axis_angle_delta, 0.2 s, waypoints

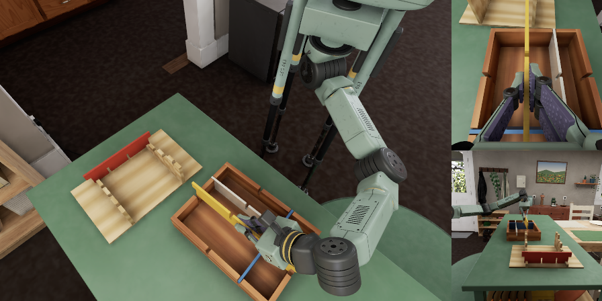R 776 -32 974, -20 -72 -67, -96 27 0, 5. Camera 986 11 1620, -50 -22 -84, -42 91 1

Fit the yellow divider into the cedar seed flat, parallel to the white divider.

position: 0.0 0.1 -1.1; gripper: 0.0
